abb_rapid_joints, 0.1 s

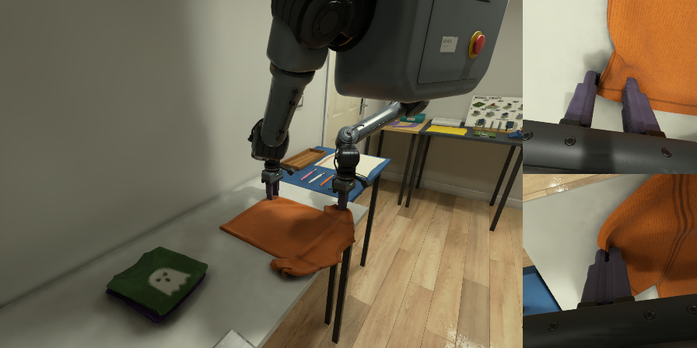R joints 38 36 -93 102 -59 -46 126, 252 -142 863, 0 0 -100, -30 95 0, 3. L joints 29 -4 -32 47 -38 -69 87, 497 30 855, 0 0 -100, -34 94 0, 32. Torso joints 715. Base. Camera -352 574 1393, 80 -46 -40, -51 -86 -3
T_ROB_R: MoveAbsJ [38.5,36.2,-93.3,102.0,-59.0,-46.2,125.9], vmax, fine, tool0;
T_ROB_R: g_MoveTo 2.8;
T_ROB_L: MoveAbsJ [29.4,-3.5,-32.1,46.7,-38.4,-69.5,86.6], vmax, fine, tool0;
T_ROB_L: g_MoveTo 31.8;
Set_torso [715.4];
Set_base [0.0,0.0,0.0];

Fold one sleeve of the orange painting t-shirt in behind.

T_ROB_R: MoveAbsJ [38.5,36.2,-93.3,102.1,-59.1,-46.2,126.0], vmax, fine, tool0;
T_ROB_R: g_MoveTo 0.0;
T_ROB_L: MoveAbsJ [29.3,-3.4,-32.4,46.5,-38.1,-69.1,86.5], vmax, fine, tool0;
T_ROB_L: g_MoveTo 28.8;
